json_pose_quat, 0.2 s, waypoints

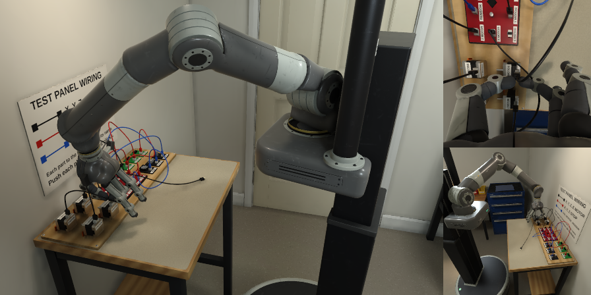R 568 297 79, 6 -22 -97, -97 -22 -1, 5, tips 0 -15 159, 30 94 177, 0 13 161, -30 94 177. Base. Camera -154 898 694, 43 -78 -45, -88 -48 -1
{"arm": {"position": [0.568, 0.297, 0.079], "rotation": [0.067, 0.777, -0.619, 0.093], "gripper": 0.005, "thumb": [0.000, -0.015, 0.159], "index": [0.030, 0.094, 0.177], "middle": [0.000, 0.013, 0.161], "ring": [-0.030, 0.094, 0.177]}, "base": [0.000, 0.000, 0.000]}

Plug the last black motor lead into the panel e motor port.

{"arm": {"rotation": [0.068, 0.777, -0.619, 0.093], "gripper": 0.000, "thumb": [0.000, -0.008, 0.154], "middle": [0.000, 0.001, 0.154]}}
